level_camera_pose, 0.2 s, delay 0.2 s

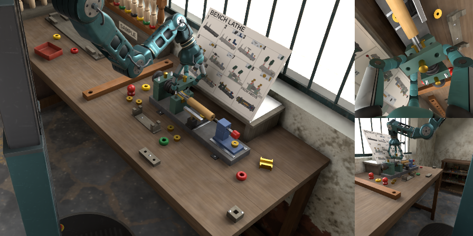R 110 932 1372, 0 100 0, -95 0 33, 68, tips 0 -28 152, 63 37 154, -23 13 152. Base. Camera 1093, 5 64 77, 100 -7 0
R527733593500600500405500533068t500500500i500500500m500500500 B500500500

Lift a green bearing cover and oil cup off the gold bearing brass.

R528732593500600499405500533053t500517493i478488502m522488489
